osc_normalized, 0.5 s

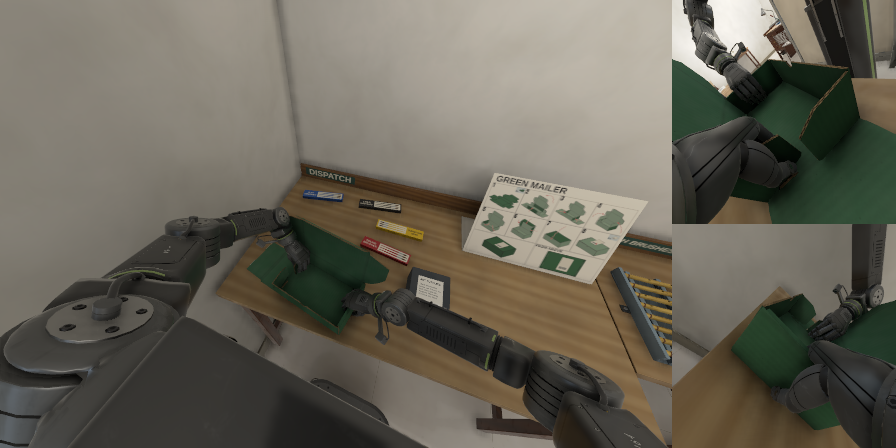R 368 82 14, 1 11 -99, 9 99 11, 8, tips 15 35 103, 17 54 105, 3 56 104, -11 53 102, -23 57 92. L 434 313 16, -8 0 -100, 26 97 -2, 0, tips 15 -34 104, 17 -44 106, 7 -42 104, -10 -38 100, -23 -39 92. Base. Head 24 49. Camera 119 29 731, 60 26 -76, 40 -92 0

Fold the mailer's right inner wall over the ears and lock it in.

[0.006, 0.001, 0.283, 0.000, 0.000, 0.000, 0.10, -0.011, -0.149, 0.010, 0.000, 0.090, 0.004, 0.000, 0.088, 0.006, 0.000, 0.078, 0.003, 0.000, 0.080, 0.000, 0.006, 0.005, -0.006, 0.000, 0.000, 0.000, 1.00, 0.000, 0.000, 0.000, 0.000, 0.000, 0.000, 0.000, 0.000, 0.000, 0.000, 0.000, 0.000, 0.000, 0.000, 0.000, 0.000, 0.000, 0.000, 0.000, 0.000]
